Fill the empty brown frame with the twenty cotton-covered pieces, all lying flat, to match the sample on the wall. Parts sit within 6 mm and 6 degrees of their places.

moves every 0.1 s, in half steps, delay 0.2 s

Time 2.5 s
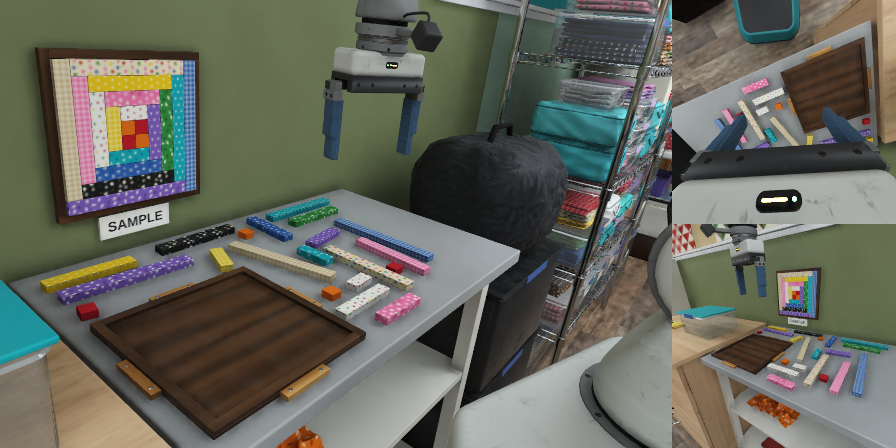C521 R516538415501600500417501445110e574437357

hold
B504500505
B513500517
B524501535
R496502501 B534501554
B541502567
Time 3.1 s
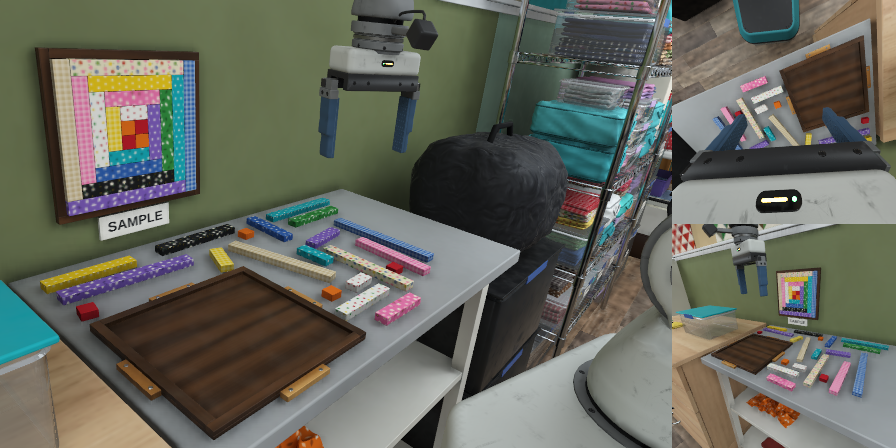C521 R509538417501600500418501442110e571437360

R498500500 B543503574
B539503573
B530503563
B518505541
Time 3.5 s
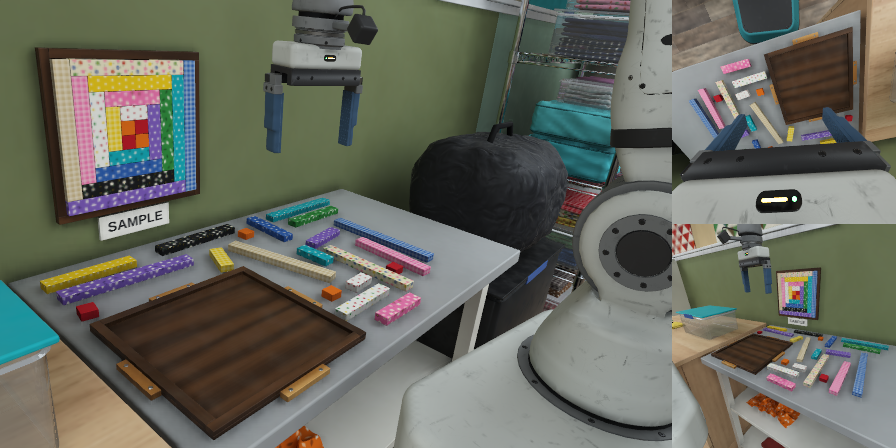C521 R491538418501600500426501432110e558437369

hold
hold
R504498501
hold
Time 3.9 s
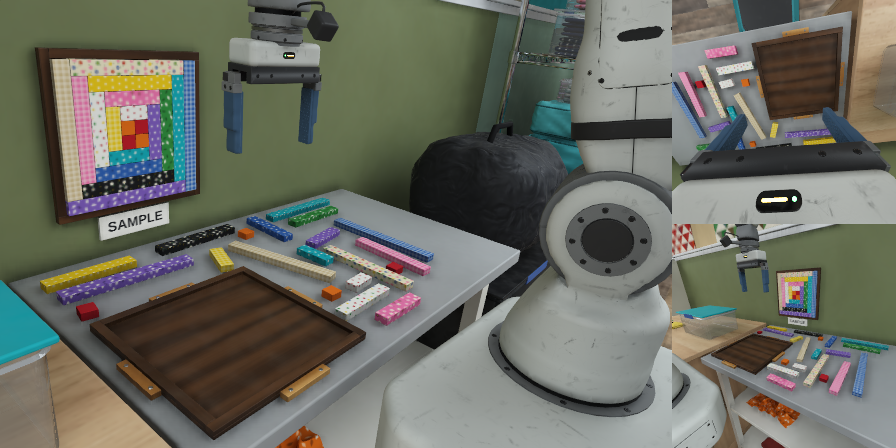C521 R484538415501600500431501427110e554437372

hold
hold
R500500500 B500500500
R500510500e500512500
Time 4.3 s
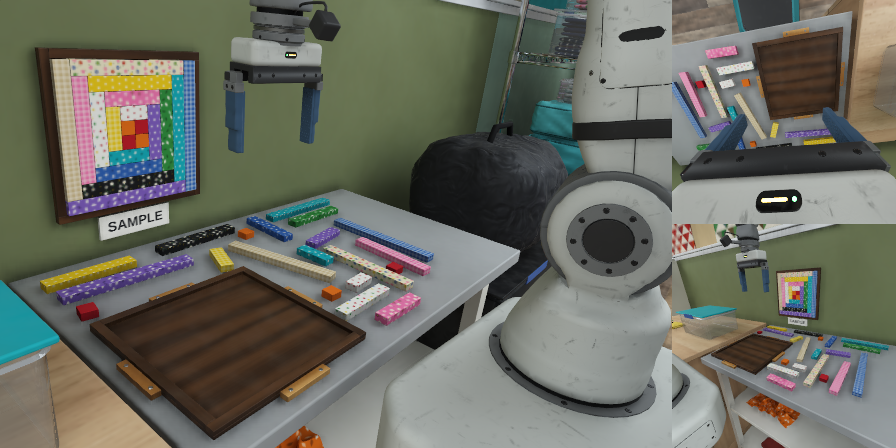C521 R484538415501600500431501427110e554437372

R500528500e500528500
R500544498e500542500
R500554500e498546501
R500556502e495546503
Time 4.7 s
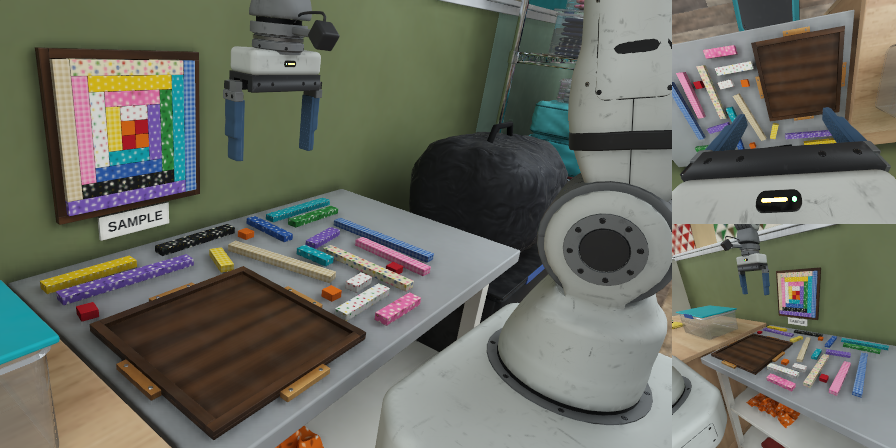C521 R484543415501600500431501427110e554442372

R500548500e498544501
R500540500e500542500
R500532500e505542497
R500518500e505530497
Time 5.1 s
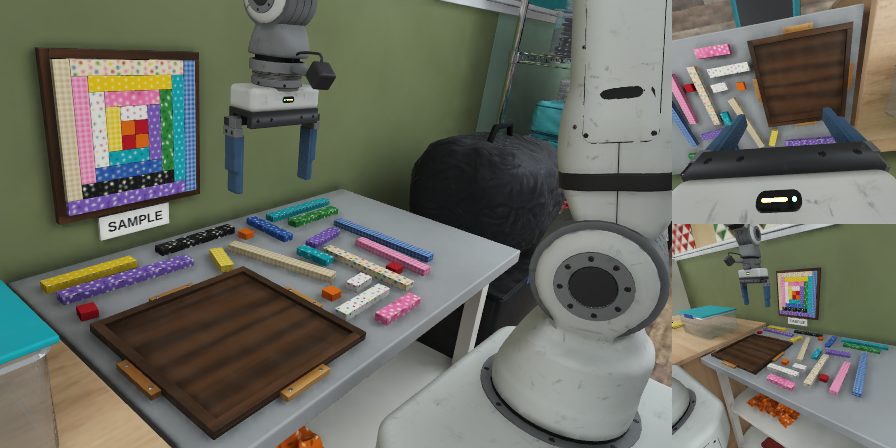C521 R484553415501600500431501427110e554451372

Re505514497
hold
hold
hold
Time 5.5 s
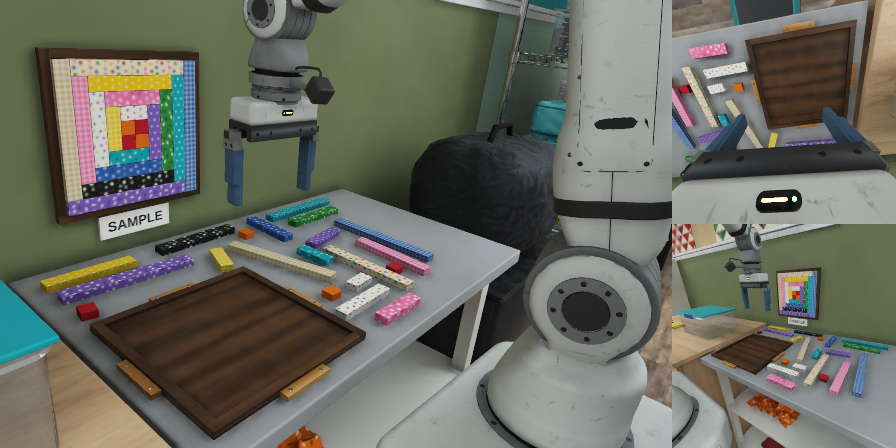C521 R484555415501600500431501427110e554455372

hold
R501488502500500500460
R504476507500500500460
R515478522500500500460
R529494542500498500460
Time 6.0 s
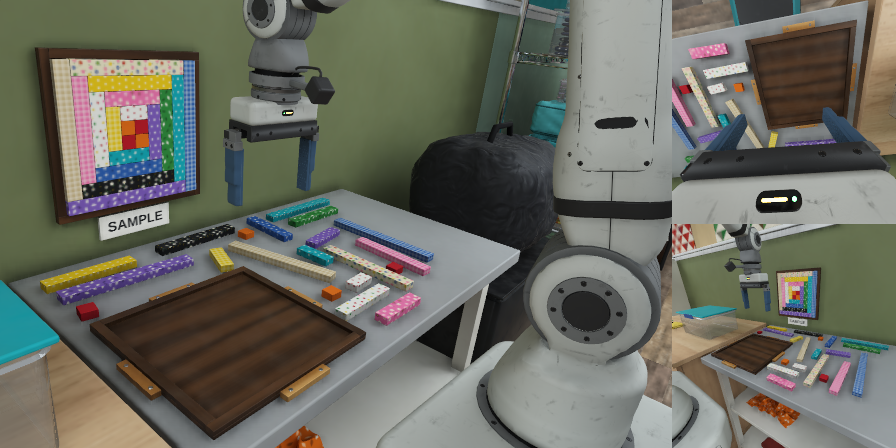C521 R484554415501600500431501427103e555454371

R542514564500498500460
R553528579500498500460
R560540586
R562546591502498500500
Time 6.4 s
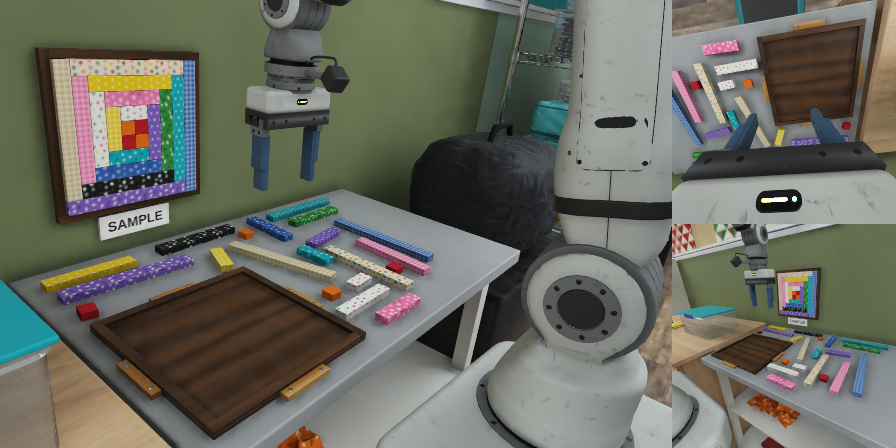C521 R491554425500600500432500427067e556455374

R562550591
R564550594502498499500
R564550594
R564550594500498498500
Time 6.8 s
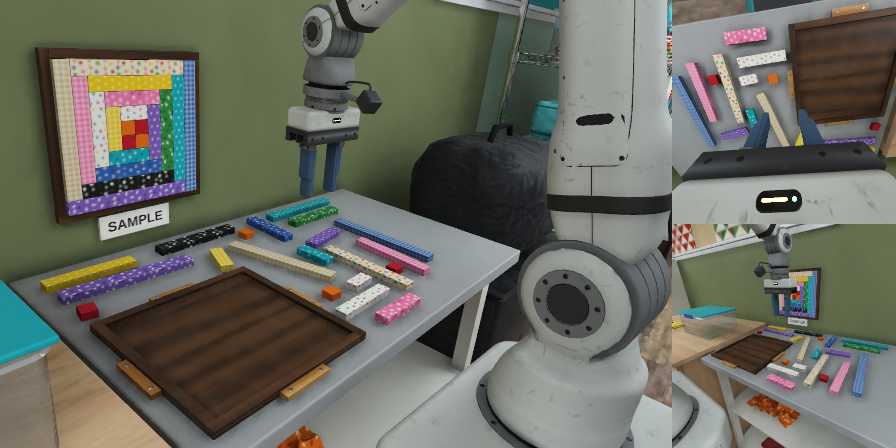C521 R503563443500600500433500426041e553456383

R564550594
R562550593502498500500
R562550593502496500500
R564550594
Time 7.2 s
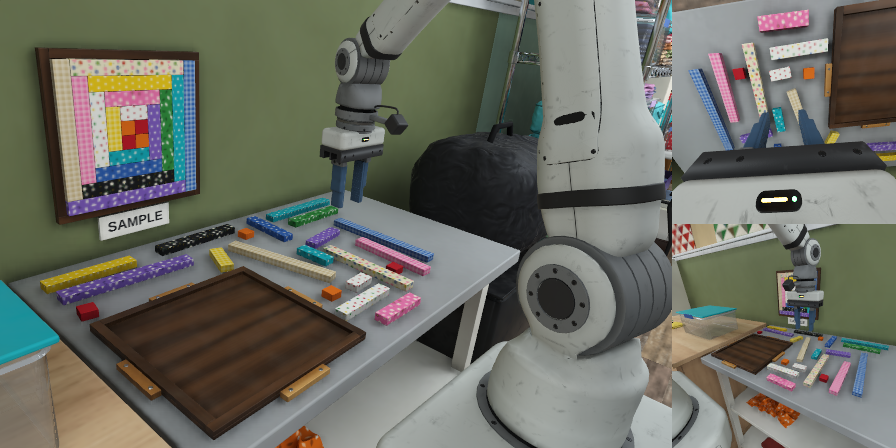C521 R516573461501600499434500425041e552461397

R564554594502498499500
R562558593502498499500
R560562586
R555564581502498499500
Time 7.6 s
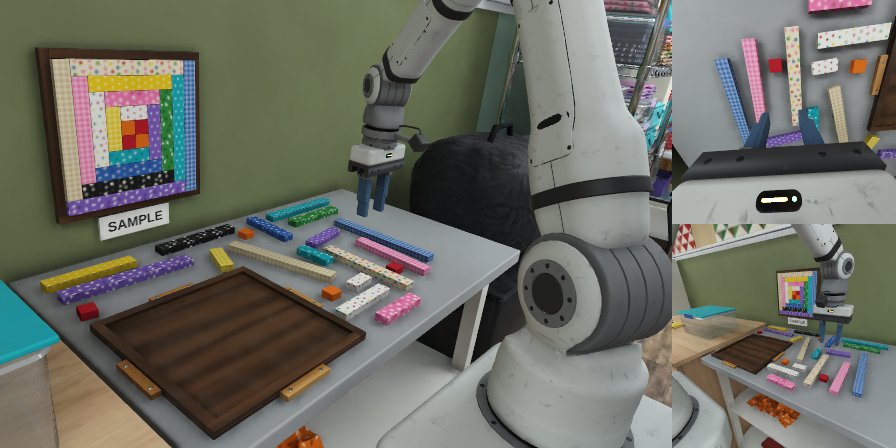C521 R528584480500600500435500424041e553468413

R544562566
R533554551502498500500
R521540534
R514526520
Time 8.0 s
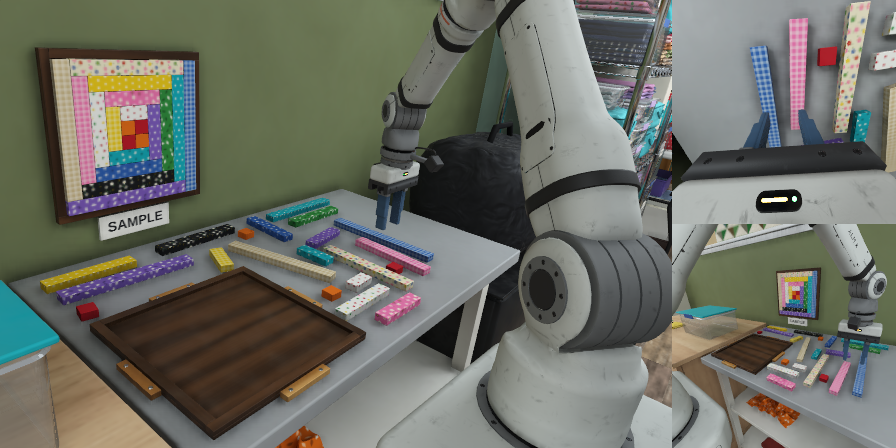C521 R538596495501600500436500423041e555478427

R506512508
hold
hold
hold
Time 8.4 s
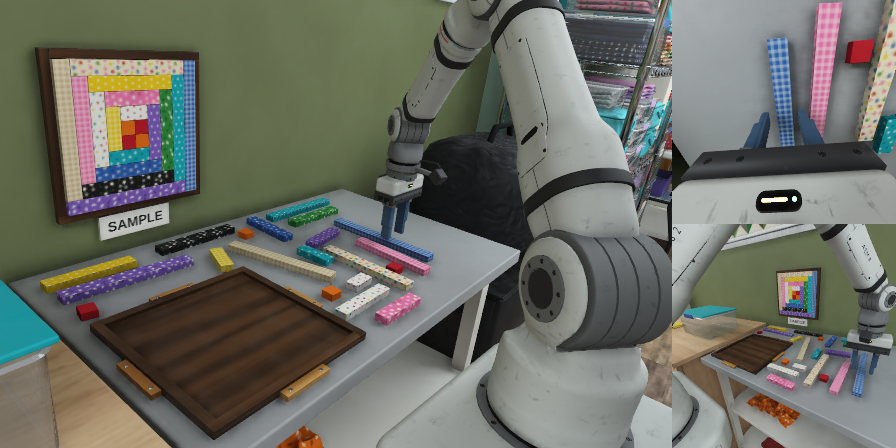C521 R541601498500600500436500423041e555480430

R499512498
R499522496500500498479
R501520496
R500508498
hold
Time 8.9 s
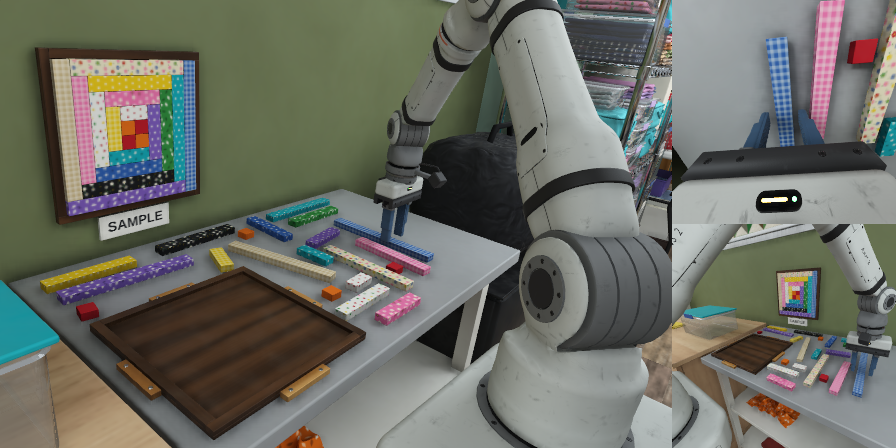C521 R541604498501600501437501423034e555482431

hold
hold
R500500500498500500495
hold
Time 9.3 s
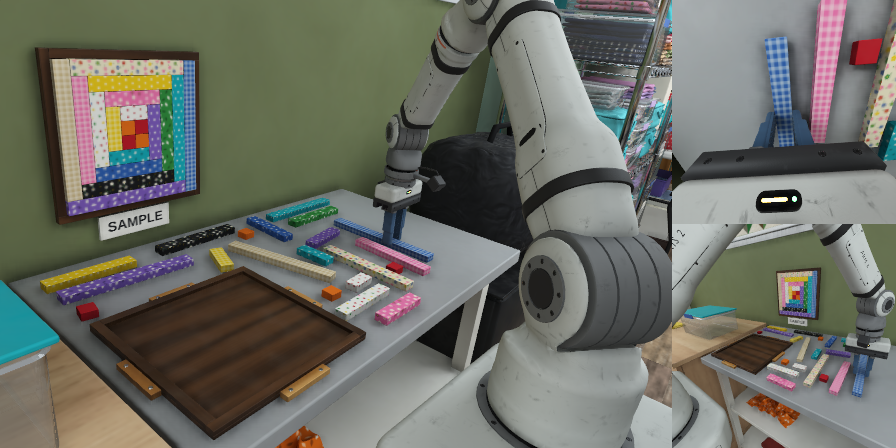C521 R541604498501600501436501423024e555482431

hold
R500486498
R496470493
R484460473
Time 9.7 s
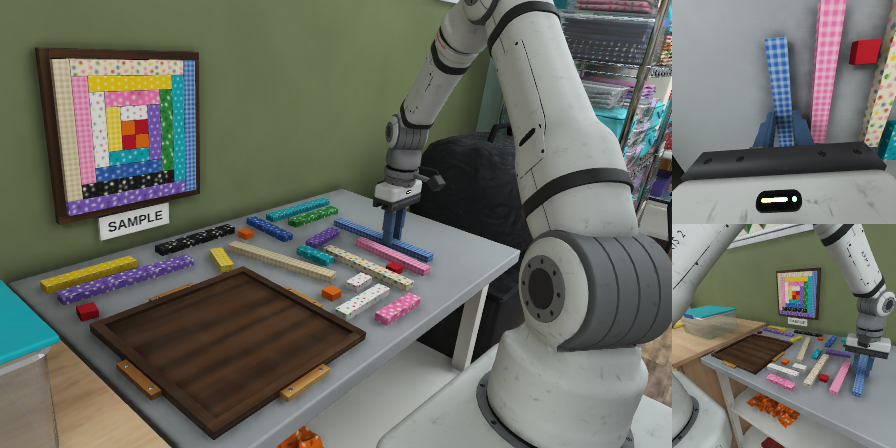C521 R541603498501600500436500423024e555482431

R471462450
R459468424
R448474407
R441480395
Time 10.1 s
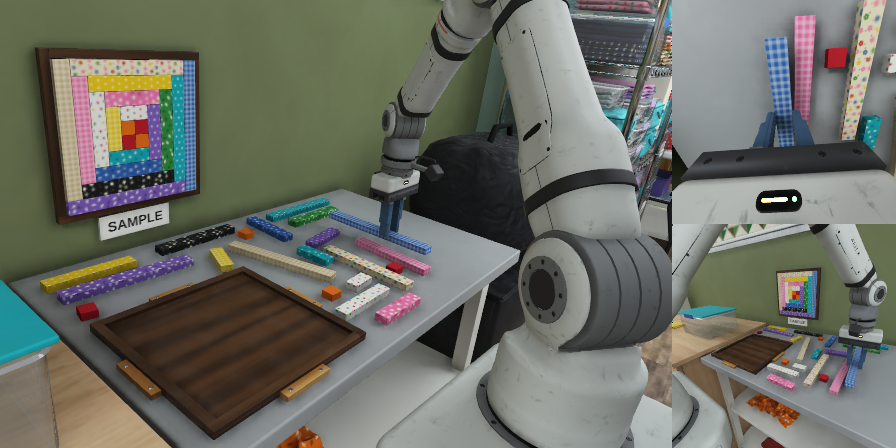C521 R536596489501600500436501423024e553475422

R438484390
R436486390
R436488390500500502500
R436488390
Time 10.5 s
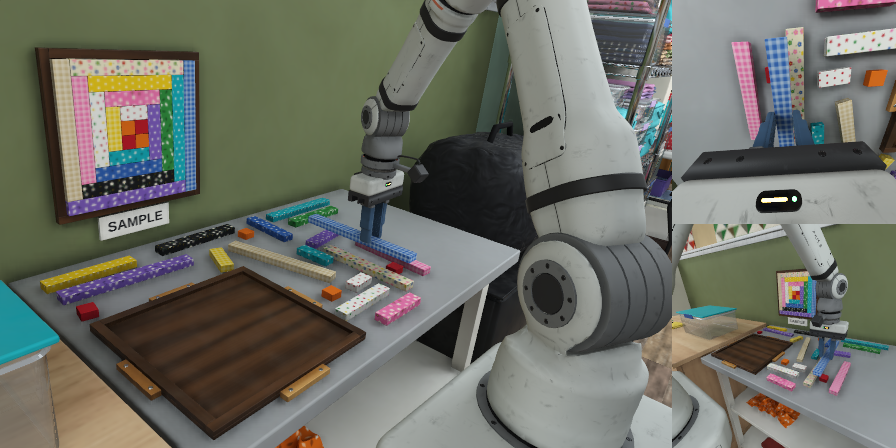C521 R524593467502600500437501423024e549467408

R438488389
R438492389
R438496390
R439504395
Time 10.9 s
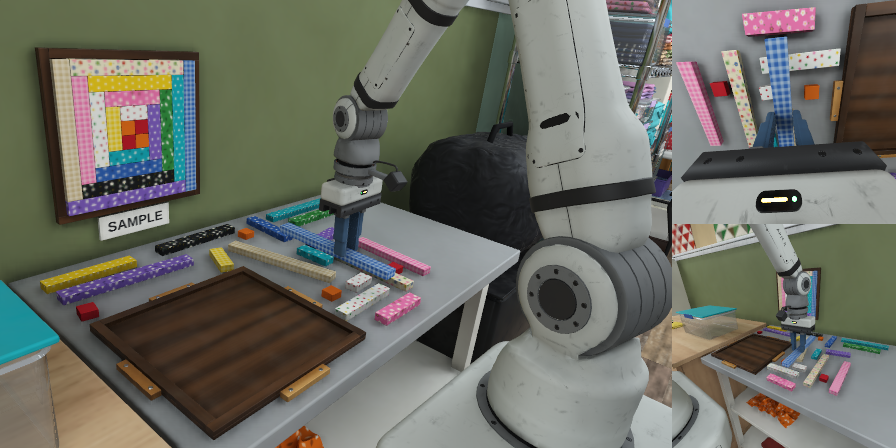C521 R511591445501600501437502423024e546461395

R443512404
R455520421
R465522440
R476518461
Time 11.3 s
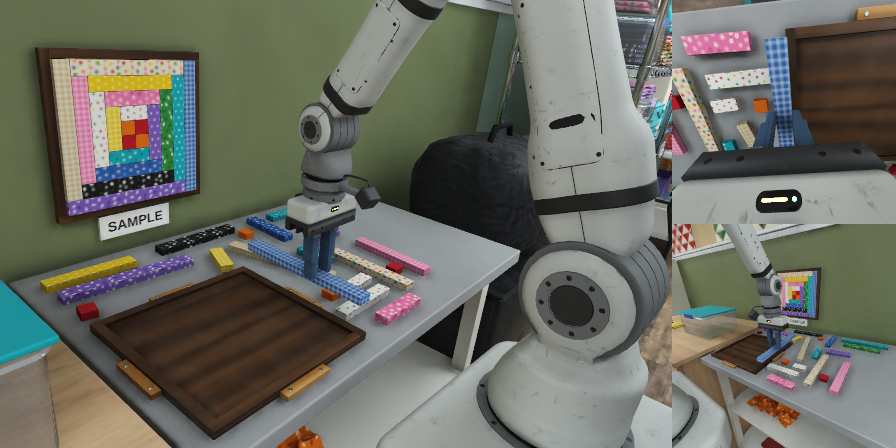C521 R500593426501600501437502423024e542460387

R485514478
R494508490
hold
hold
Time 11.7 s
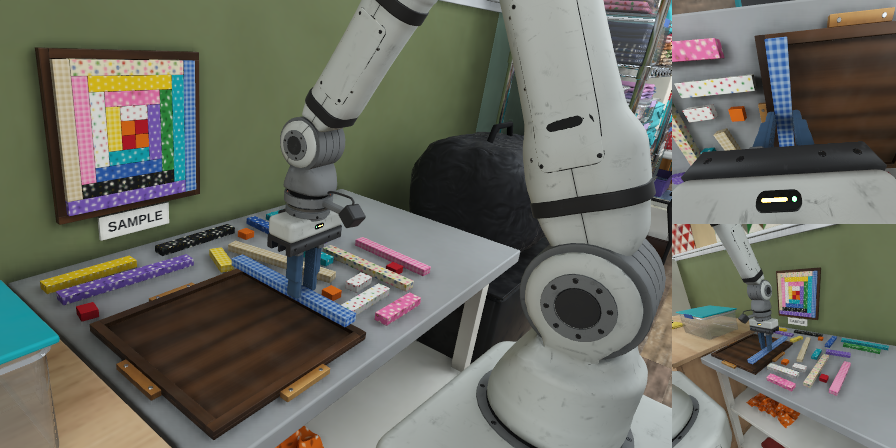C521 R497596420501600500437501423024e539461387

hold
R500512502497500497500
R501524504495500495500
R501528506
R499520504499500498500
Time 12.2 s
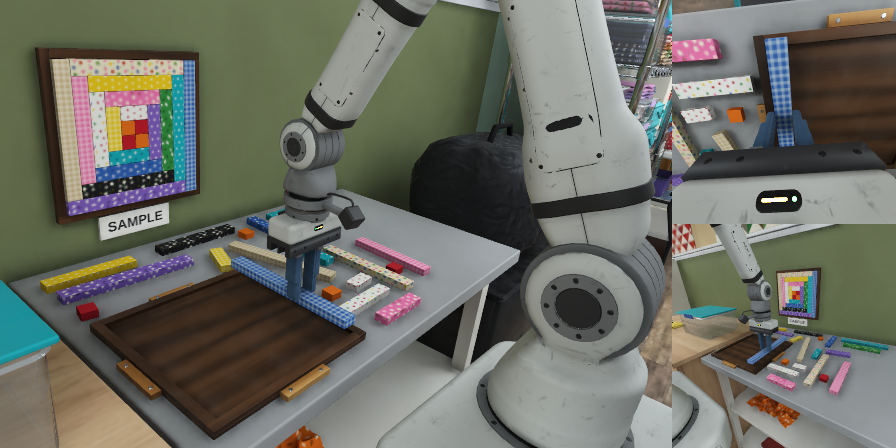C521 R497597420502600499437501423024e536463389

R497510503
R494504507
R497506505503500503500
R501510502504500507500
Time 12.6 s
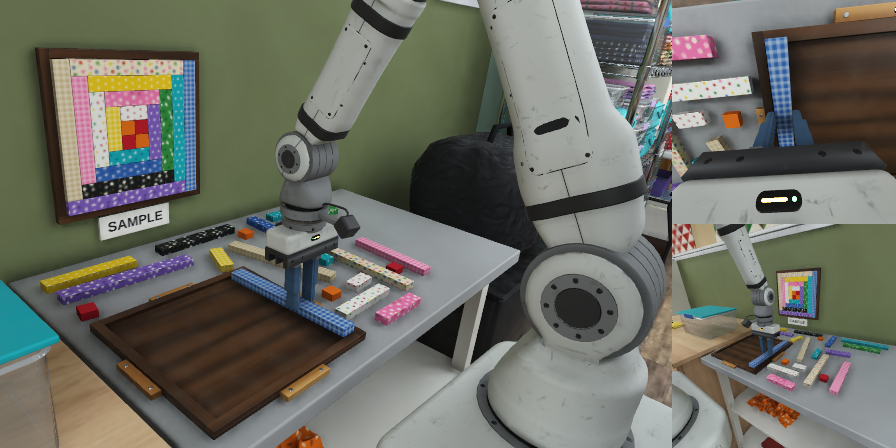C521 R496601421504600498437501423024e534464391

R503508503
R505502503
R503500503
hold
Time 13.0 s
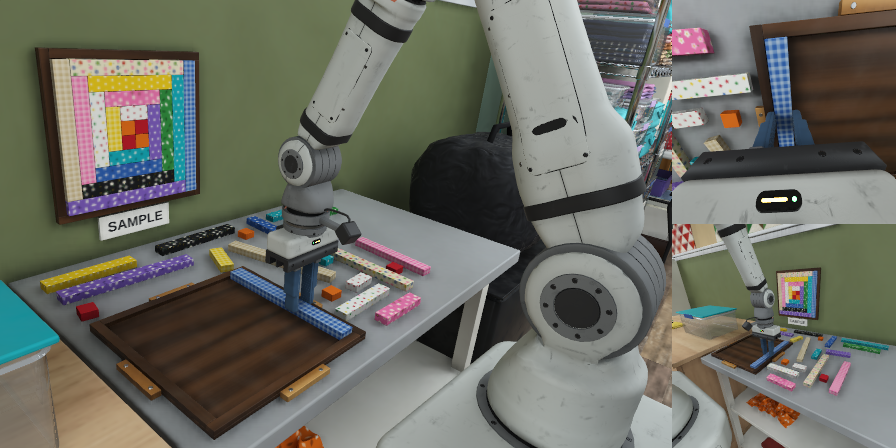C521 R497602422500600500437500423024e534464391

hold
R502500500502500500510
R502500500502500500509
hold
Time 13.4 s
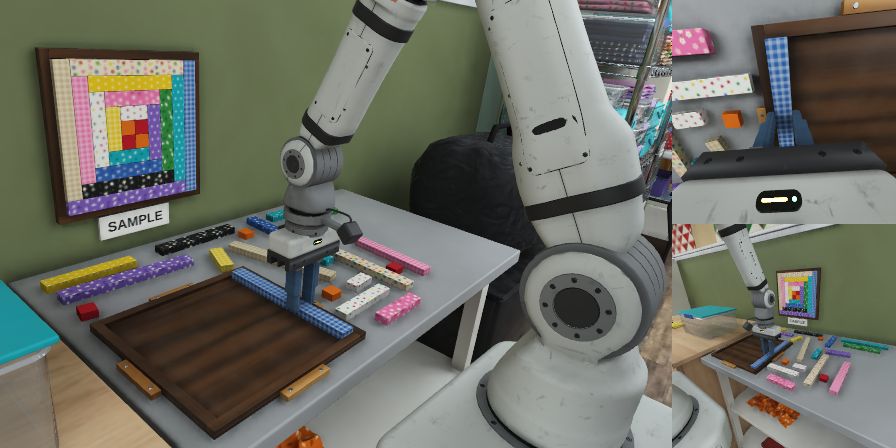C521 R497602422500600500436500423024e534464391

hold
hold
hold
R501486502500500500507
R504472507
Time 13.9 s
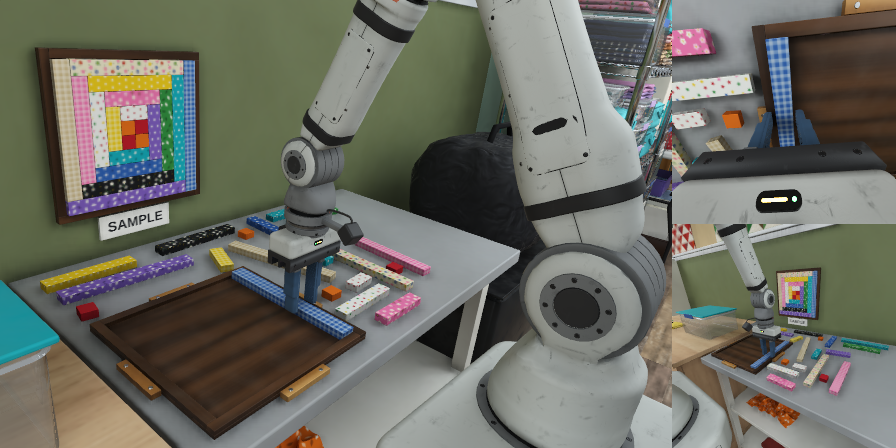C521 R497602422500600500436500423033e534464391

R516466527
R533470549
R550476576
R561482591
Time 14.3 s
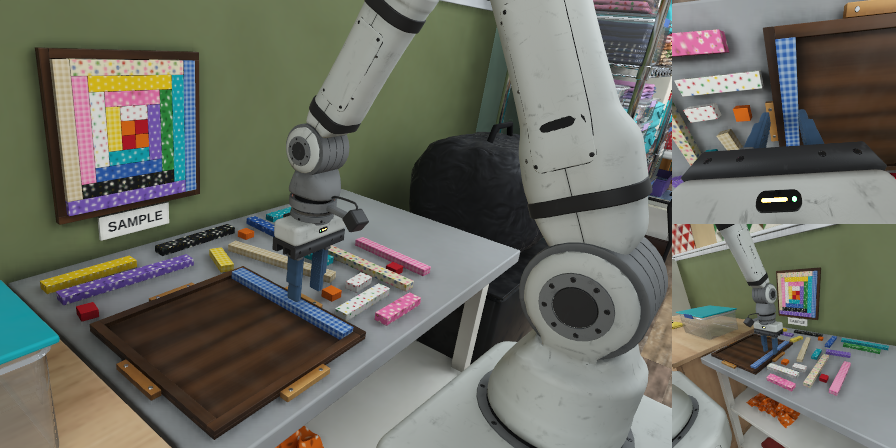C521 R500597427500600500436500423040e539462391

R568492603
R571504608500500498500
R570512603
R564520594
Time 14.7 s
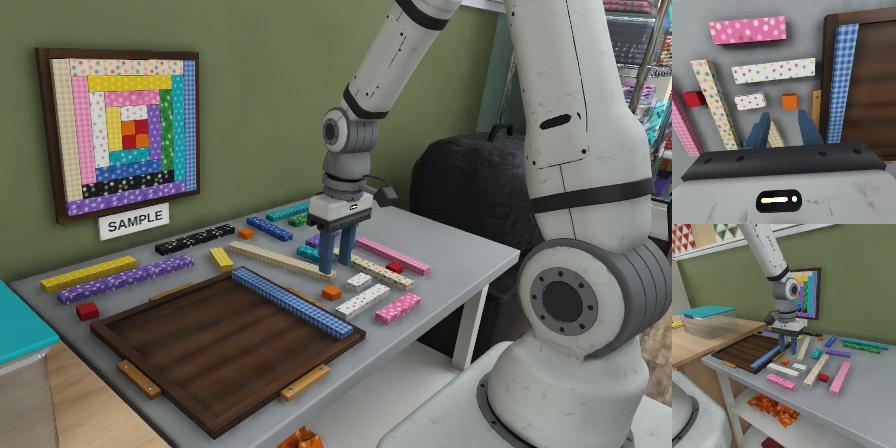C521 R513595447500600500436500423040e545463399

R551524578
R541526561
R526522539
R515516522
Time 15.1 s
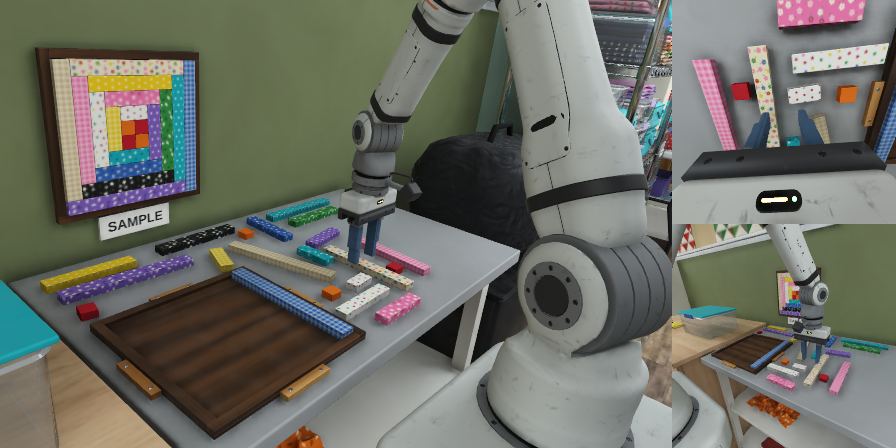C521 R524599463500600500436500423040e548468410

hold
hold
R500500500
hold
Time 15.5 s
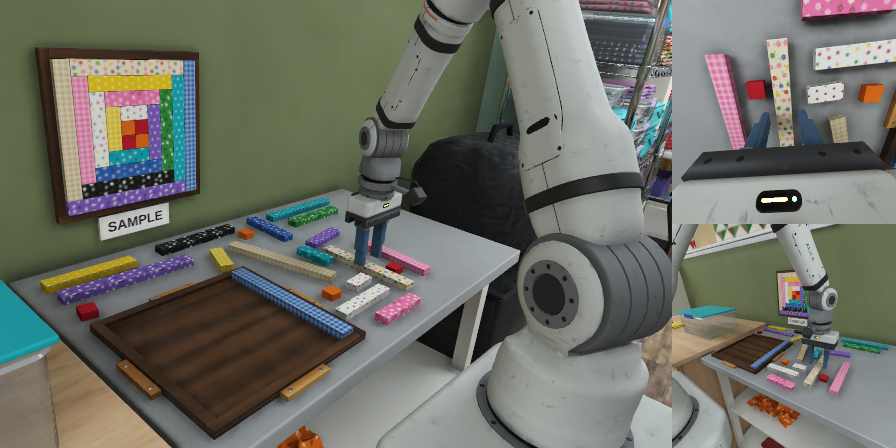C521 R526601466501600500436500423040e548469413

hold
R500510498
R500518498500500500480
R500516498
R500506500
hold
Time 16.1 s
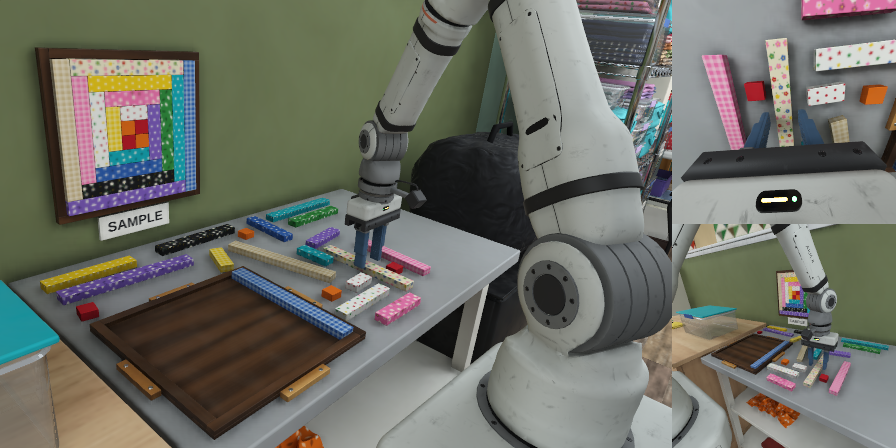C521 R526604466501600500436500423032e547471414

hold
hold
R500500500500500500495
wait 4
R498486500500502500500
R493470496500508500500
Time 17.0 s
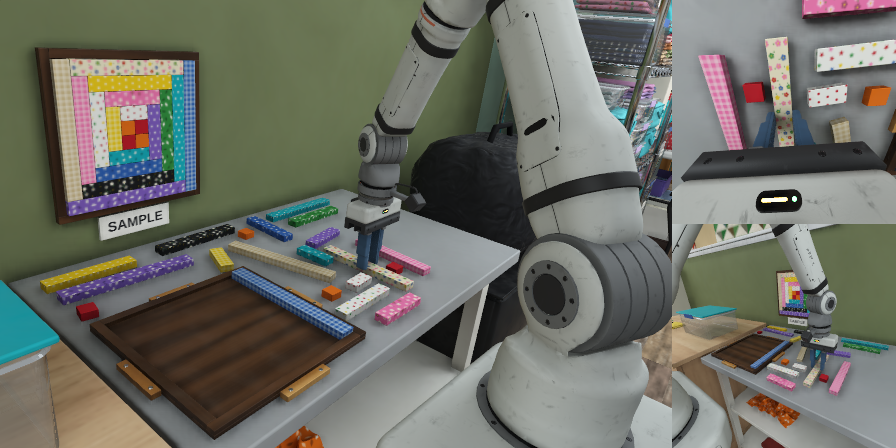C521 R526604466501600500436501423024e547471414

R473460483500522500500
R452462470500534500500
R428470456500546500500
R412476446500554500500
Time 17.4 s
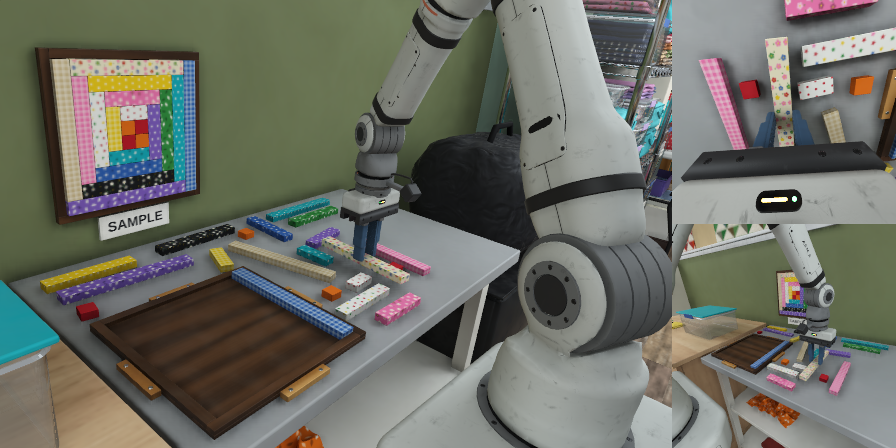C521 R521597463501600500426501432024e547467409

R400482437500558502500
R394486436500558502500
R395490434500558502500
R394490436498558501500
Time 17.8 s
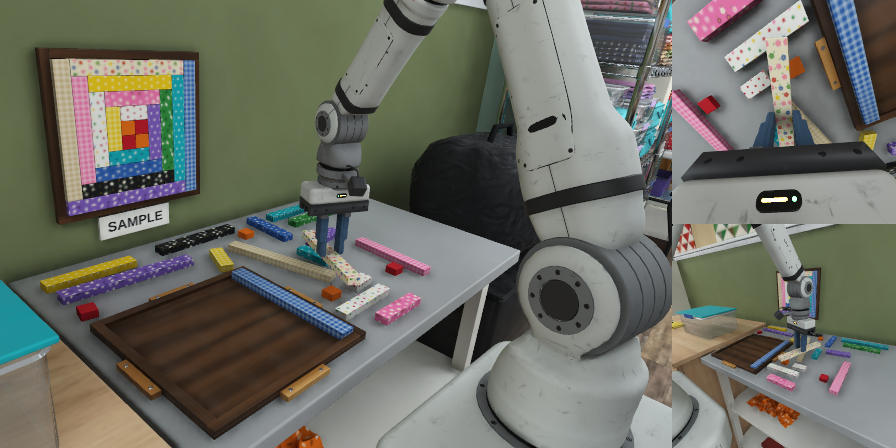C521 R502593451501600501406501465024e540466401

R394490436498558501500
R394490436500558502500
R393494433500558502500
R395498434500558502500
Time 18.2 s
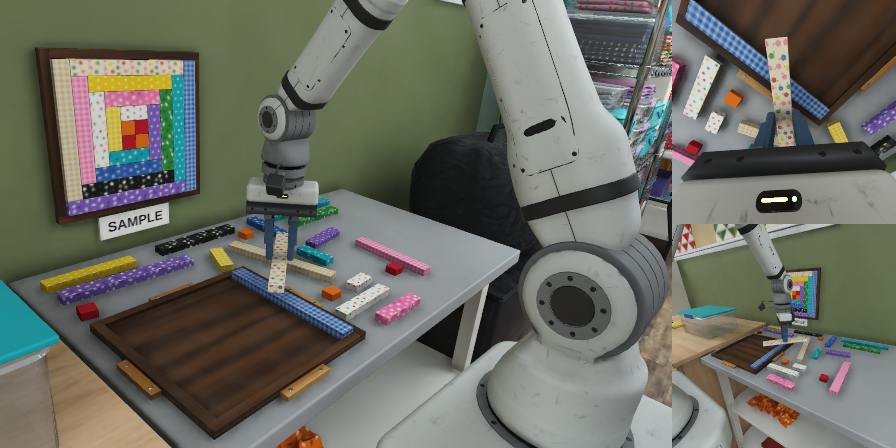C521 R478591437501600501400501510024e531467395

R400506439500558502500
R408514445500556502500
R425520453500550502500
R443522464498542501500
